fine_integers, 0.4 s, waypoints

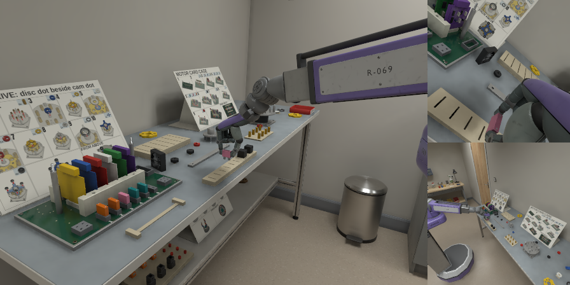R 577 -334 69, 0 0 -100, 98 -20 0, 7, tips 15 28 121, 16 66 123, 6 33 79, -8 30 71, -16 30 62. Base. Camera 336 520 394, 30 -90 -32, -95 -32 2
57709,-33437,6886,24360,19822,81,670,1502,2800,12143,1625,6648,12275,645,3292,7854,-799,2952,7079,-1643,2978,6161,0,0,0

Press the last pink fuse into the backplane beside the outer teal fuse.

61232,-28486,10385,24358,19828,89,0,1632,4421,11573,1821,4961,11865,650,3120,7207,-785,2790,6474,-1631,3066,5842,-3,25,0
